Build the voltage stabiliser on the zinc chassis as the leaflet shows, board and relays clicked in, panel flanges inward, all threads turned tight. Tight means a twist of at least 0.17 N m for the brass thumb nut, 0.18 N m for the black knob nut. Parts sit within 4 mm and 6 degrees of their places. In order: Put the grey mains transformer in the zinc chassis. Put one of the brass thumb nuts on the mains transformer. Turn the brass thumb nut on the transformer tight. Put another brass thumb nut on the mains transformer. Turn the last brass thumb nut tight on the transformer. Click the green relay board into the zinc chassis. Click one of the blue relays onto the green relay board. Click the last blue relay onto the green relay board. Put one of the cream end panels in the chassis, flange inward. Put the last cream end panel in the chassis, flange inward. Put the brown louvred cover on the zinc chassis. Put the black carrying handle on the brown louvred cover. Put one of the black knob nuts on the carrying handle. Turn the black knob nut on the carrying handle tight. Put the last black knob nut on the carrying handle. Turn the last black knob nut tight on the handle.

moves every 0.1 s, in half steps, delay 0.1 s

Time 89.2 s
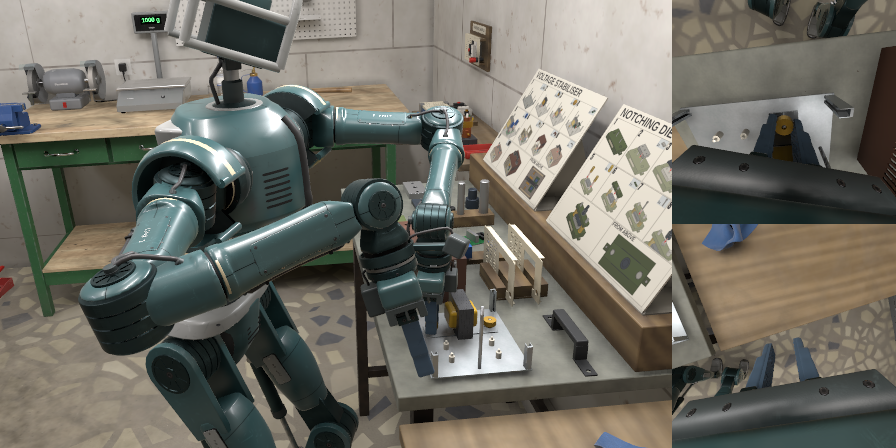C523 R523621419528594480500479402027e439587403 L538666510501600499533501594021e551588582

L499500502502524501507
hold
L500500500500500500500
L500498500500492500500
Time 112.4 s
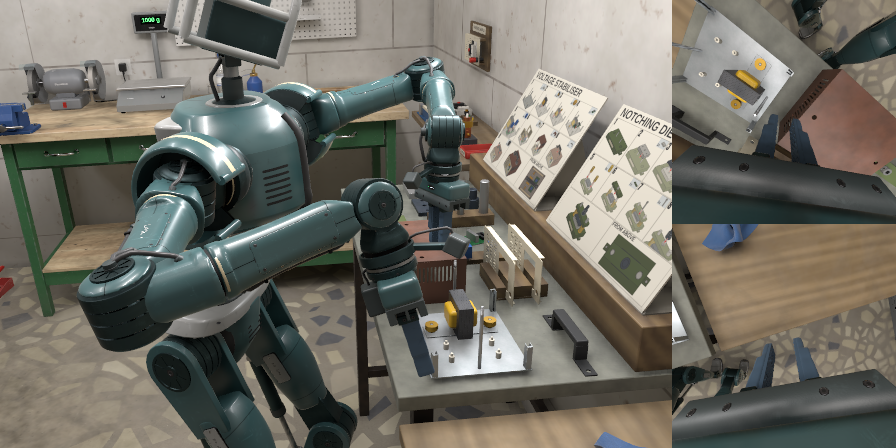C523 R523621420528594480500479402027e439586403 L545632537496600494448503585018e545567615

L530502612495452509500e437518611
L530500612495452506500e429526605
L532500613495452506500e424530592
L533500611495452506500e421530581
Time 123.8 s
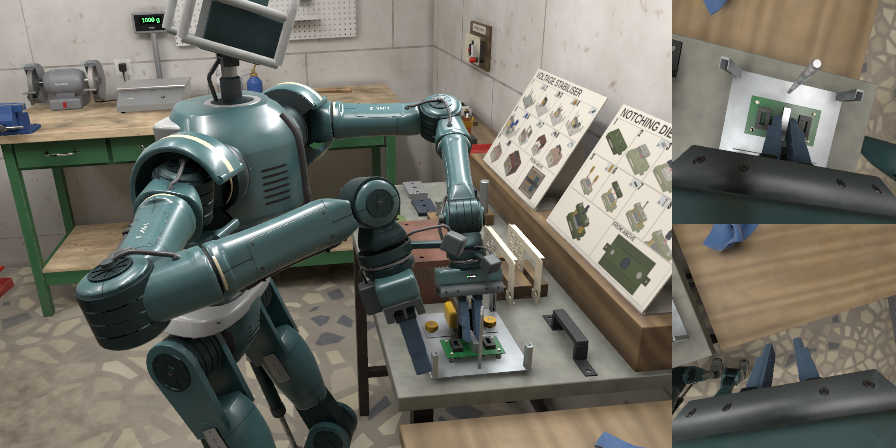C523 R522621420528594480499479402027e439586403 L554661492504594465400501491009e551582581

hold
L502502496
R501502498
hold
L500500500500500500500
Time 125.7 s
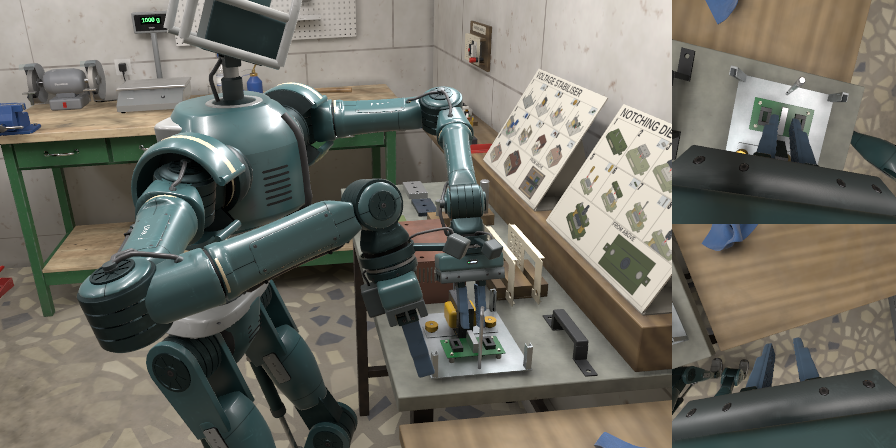C523 R523621419528594480499479402027e439587403 L554652492504594466400501491017e551578582

L510408534500500500517
L515428559
L522454585
L525476600e486488598
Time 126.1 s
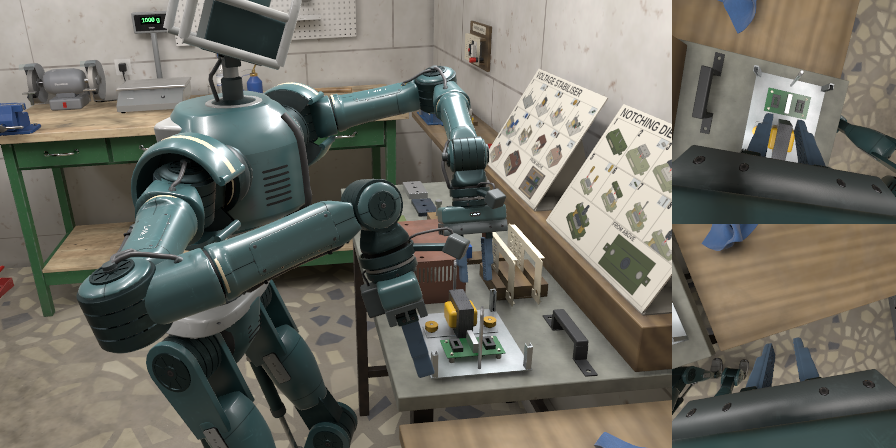C523 R523621419528594480499479402027e439587403 L556635500504594466400501491031e550569592

L526492608e480498602
L528498608e473506601
L530500609
L529500611
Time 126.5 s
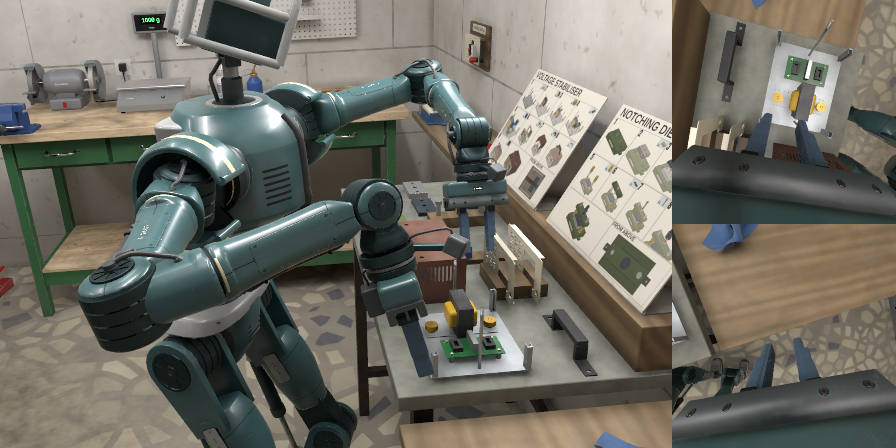C523 R523621419528594480499479402027e439586403 L562632525504594466400501491034e546568614

L529500611
L529500611502500501500
L530500609
L530500609
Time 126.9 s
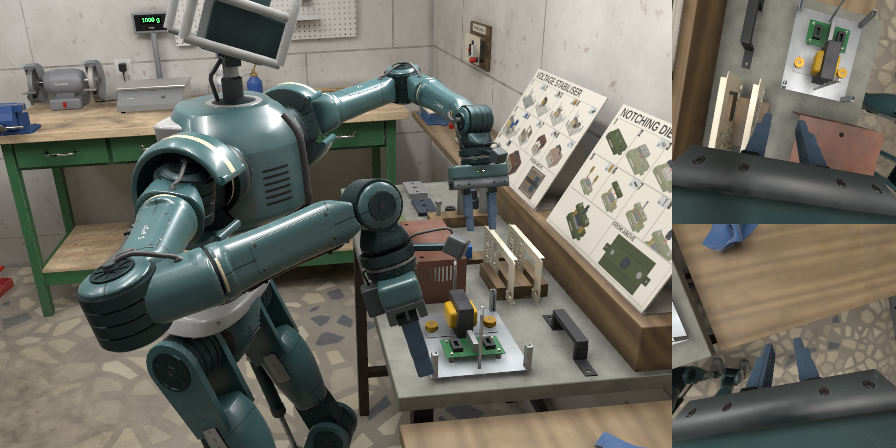C523 R523621419528594480500479402027e439586403 L569631550504594467400501491034e536573634

L530500609e449514557
L530500609e447510551
L530500609502498501500
L530500609
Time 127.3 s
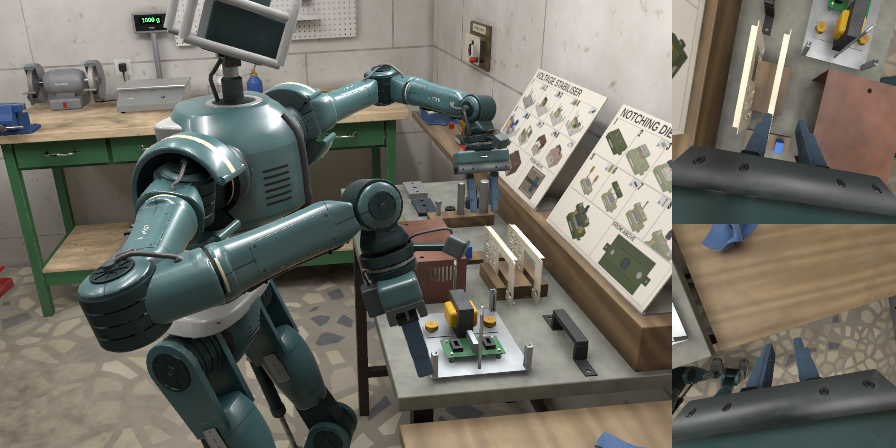C523 R522622419528594480499479402027e439586403 L575632574504594467400501491034e524576648

L530506605
L527520592
L524538568
L519562537
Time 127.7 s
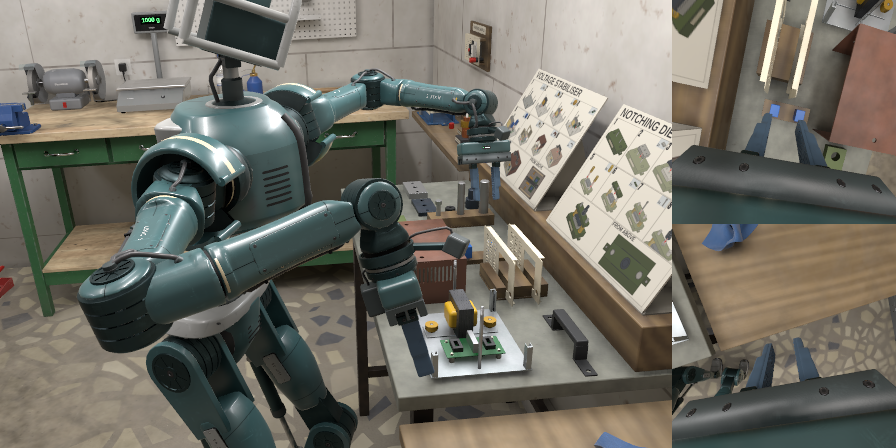C523 R523621420528594480499479402027e439587403 L580633594504594467400501490034e516580654

L512574506
L506570488500500500500
L502556483
L502536487
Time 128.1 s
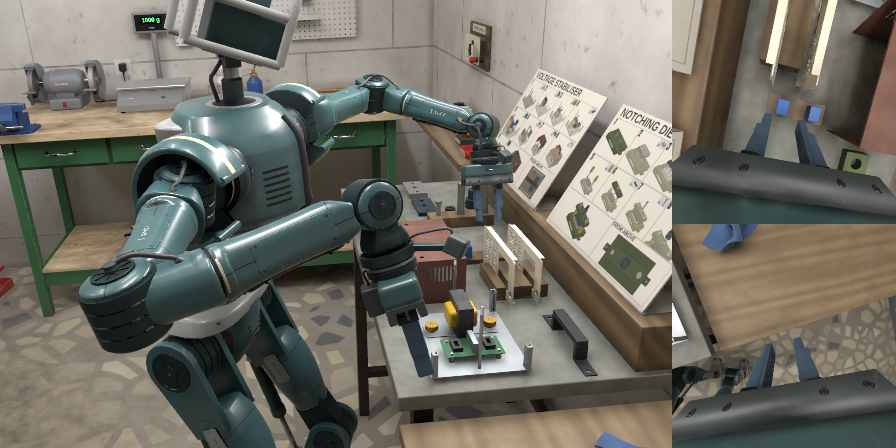C523 R523621419528594480499479402027e439587403 L583649597503594467400500490034e517582653

L501520494
hold
hold
hold
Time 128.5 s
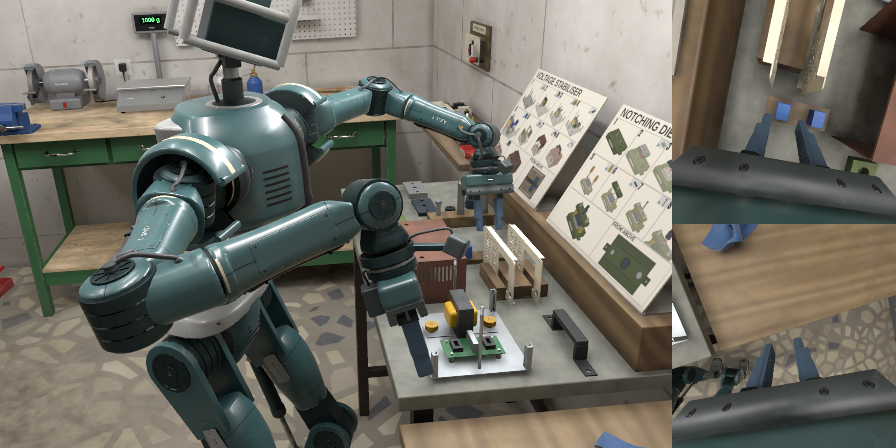C523 R523621419528594480499479402027e439587403 L583653596504594467400500490034e519583652

L504512497497500501500e505496496
L505526496495500502500e510498489
L505540489
L504544484
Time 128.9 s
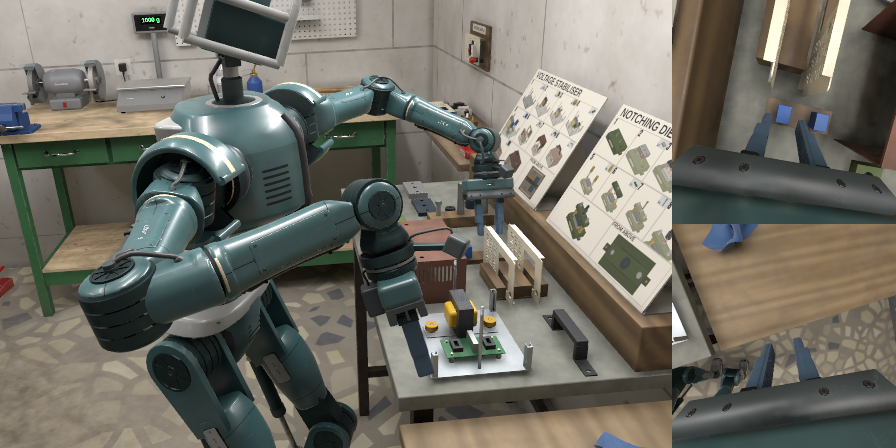C523 R523621419528594480499479402027e439586403 L584656595503594466400500490034e520583651

L501538485
L500526491
L500514496
L501504498
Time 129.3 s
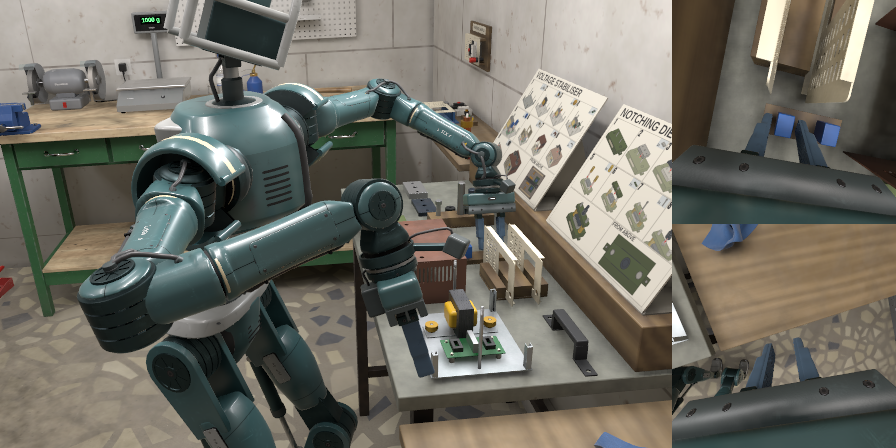C523 R523621419528594480499479402027e439587403 L584664592503594465400499490034e523584649

hold
L500500500500500500477
hold
hold
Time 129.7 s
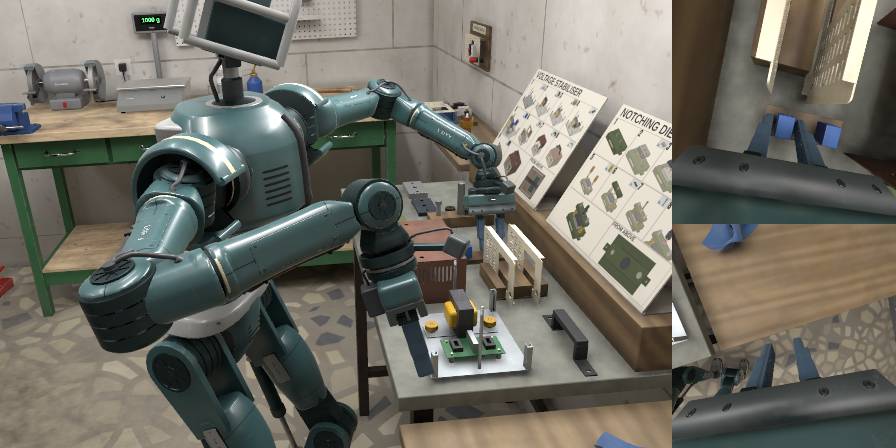C523 R523621419528594480499479402027e439587403 L584664592503594465400500490030e524585649

hold
hold
hold
L500488500
L500474500
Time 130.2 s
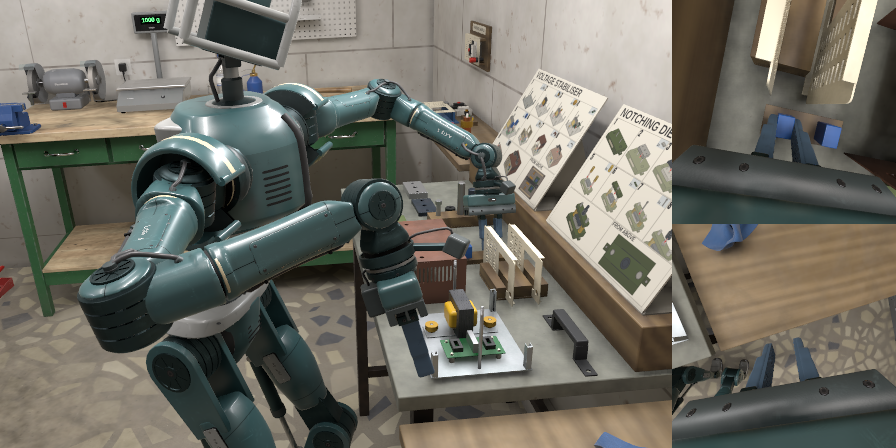C523 R523621419528594480499479402027e439587403 L584664592503594465400499490020e524585649

L500446500
L500420500
L497398496
L495388488
